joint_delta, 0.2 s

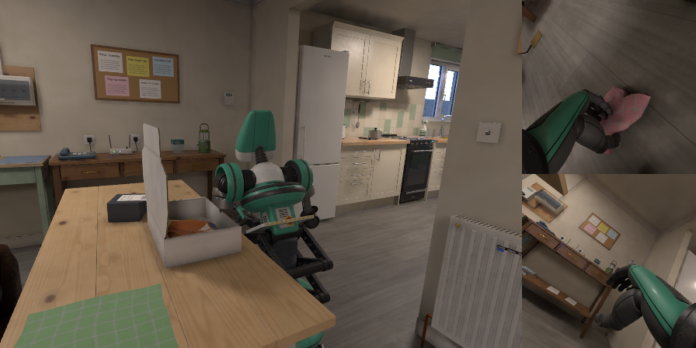R joints 35 27 -75 117 -87 -70 91, 481 27 576, 87 9 -48, 48 6 88, 59, tips 15 10 124, 21 84 126, 4 84 125, -12 84 122, -28 85 109. L joints 25 8 -2 18 -42 -14 123, 199 336 35, -10 -32 -94, -17 -92 34, 37, tips 15 -20 124, 21 -73 126, 4 -71 125, -13 -73 122, -28 -71 109. Torso joints 5. Base. Camera -1098 717 1205, 86 -47 -21, -48 -88 3

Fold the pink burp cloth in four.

R500500500500500500500499t500500500m500500501r500500500 L500500500500500500500492t500496500i500506500m500505500r500506500l500505500 B500500500
